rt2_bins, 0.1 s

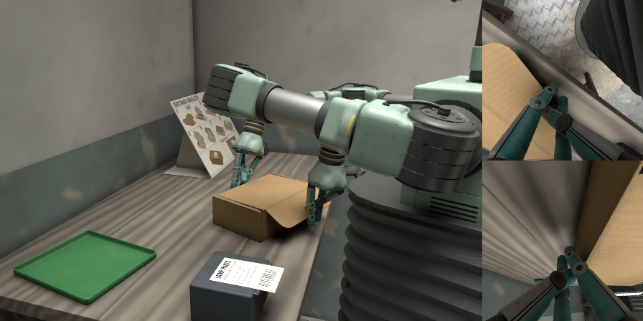R 606 -15 890, 0 41 -91, -88 43 20, 24, tips 0 34 128, 7 8 154, -13 7 155. L 334 -6 871, 14 1 -99, -99 0 -14, 29, tips 0 -34 130, 12 -10 155, -15 -8 156. Base. Camera -108 798 1286, 63 -72 -29, -76 -66 0

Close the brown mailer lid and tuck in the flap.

0 128 128 128 128 128 128 210 128 129 127 128 128 128 128 128 128 132 128 131 128 119 128 201 128 128 128 128 128 128 128 128 128 128 128 128
